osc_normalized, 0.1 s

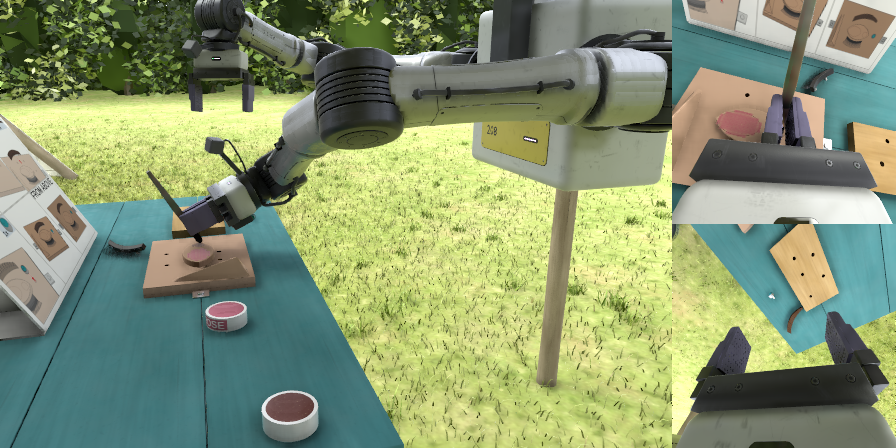R 556 -297 238, 6 12 -99, 92 -38 1, 94. L 630 -79 68, 91 10 -40, 11 -99 0, 8. Base. Camera 600 846 330, -22 -93 -29, -97 24 -1

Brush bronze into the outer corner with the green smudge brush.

[0.000, 0.000, 0.000, 0.000, 0.000, 0.000, -1.00, -0.005, 0.028, 0.001, 0.000, 0.000, 0.000, 1.00, 0.000, 0.000, 0.000]
